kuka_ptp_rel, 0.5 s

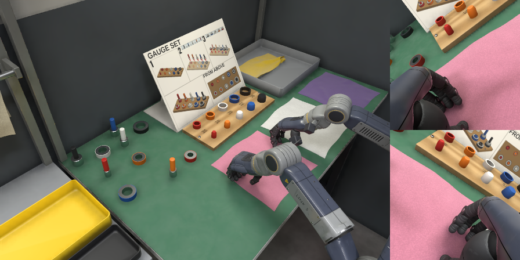R joints -65 21 44 94 -21 -70 20, 494 2 856, 3 12 -99, 100 0 3, 37, tips 15 21 124, 21 69 125, 4 76 125, -13 70 121, -28 71 109. L joints 65 28 -77 100 26 -66 15, 503 192 855, 1 -13 -99, -99 11 -3, 26, tips 15 -26 123, 21 -65 125, 4 -69 125, -12 -67 122, -28 -69 109. Torso joints 606. Base. Camera 183 779 1602, 51 -56 -65, -74 -68 0

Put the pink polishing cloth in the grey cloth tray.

R: PTP_REL {A1 -0.16, A2 -0.17, A3 -0.02, A4 0.23, A5 0.00, A6 -0.07, A7 0.14}
R: GRIP(0.0)
R: SET_thumb({thumb_x 4.2, thumb_y 36.8, thumb_z -14.7})
R: SET_index({index_x -1.0, index_y -22.8, index_z -7.1})
R: SET_middle({middle_x 0.0, middle_y -14.2, middle_z -4.0})
R: SET_ring({ring_x 0.1, ring_y -6.8, ring_z -0.1})
R: SET_little({little_x 0.7, little_y -5.6, little_z 0.0})
L: PTP_REL {A1 0.49, A2 -0.32, A3 -0.26, A4 0.37, A5 -0.17, A6 -0.10, A7 -0.18}
L: GRIP(0.0)
L: SET_thumb({thumb_x 3.2, thumb_y -39.3, thumb_z -14.4})
L: SET_index({index_x -1.2, index_y 24.1, index_z -7.7})
L: SET_middle({middle_x 1.0, middle_y 14.6, middle_z -4.2})
L: SET_ring({ring_x 0.0, ring_y 9.2, ring_z 0.2})
L: SET_little({little_x -0.2, little_y 9.0, little_z 0.1})
